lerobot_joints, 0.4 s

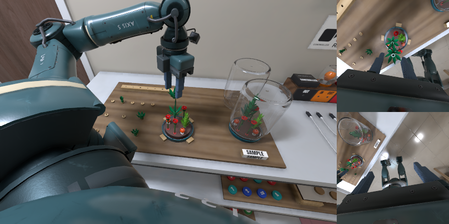R joints 154 13 -126 72 -28 100 -136, 408 -85 1274, 0 0 -100, 0 -100 0, 110. L joints 102 76 -84 122 -78 104 38, 355 324 1030, 0 0 -100, -18 -98 0, 47. Torso joints 364. Base. Head 47 44. Camera 85 60 1296, 49 52 -70, 73 -69 0
{"right_j1.pos": 154.4, "right_j2.pos": 12.8, "right_j3.pos": -125.7, "right_j4.pos": 72.4, "right_j5.pos": -28.4, "right_j6.pos": 100.4, "right_j7.pos": -135.6, "right_grip.pos": 100, "left_j1.pos": 102.2, "left_j2.pos": 75.5, "left_j3.pos": -83.7, "left_j4.pos": 121.5, "left_j5.pos": -77.9, "left_j6.pos": 103.8, "left_j7.pos": 37.5, "left_grip.pos": 43, "t1.pos": 364.2, "forward.pos": 0.0, "left.pos": 0.0, "turn_left.pos": 0.0, "pan.pos": 46.8, "tilt.pos": 44.1}

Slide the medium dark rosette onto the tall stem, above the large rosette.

{"right_j1.pos": 154.4, "right_j2.pos": 12.8, "right_j3.pos": -125.7, "right_j4.pos": 72.4, "right_j5.pos": -28.4, "right_j6.pos": 100.4, "right_j7.pos": -135.6, "right_grip.pos": 100, "left_j1.pos": 101.3, "left_j2.pos": 75.0, "left_j3.pos": -84.2, "left_j4.pos": 120.0, "left_j5.pos": -79.3, "left_j6.pos": 102.9, "left_j7.pos": 36.2, "left_grip.pos": 42, "t1.pos": 364.2, "forward.pos": 0.1, "left.pos": -0.1, "turn_left.pos": 0.0, "pan.pos": 46.7, "tilt.pos": 44.1}
